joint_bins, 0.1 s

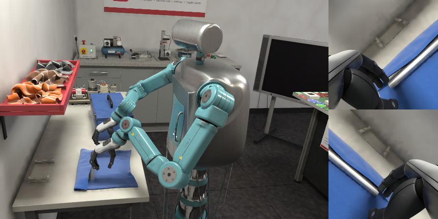R joints 52 37 -75 118 18 -85 76, 445 -119 76, 3 0 -100, 100 -1 3, 35, tips 15 22 124, 21 72 125, 4 72 125. L joints 32 18 -52 114 3 -93 54, 448 71 76, 3 0 -100, -100 1 -3, 35, tips 15 -22 124, 21 -72 126, 4 -71 125. Torso joints 387. Base. Camera 441 1133 768, -21 -91 -37, -98 20 6

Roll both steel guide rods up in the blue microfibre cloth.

131 125 130 117 132 134 123 92 128 128 128 128 128 128 128 128 128 133 126 129 117 132 133 126 92 128 128 128 128 128 128 128 128 128 128 128 128 128
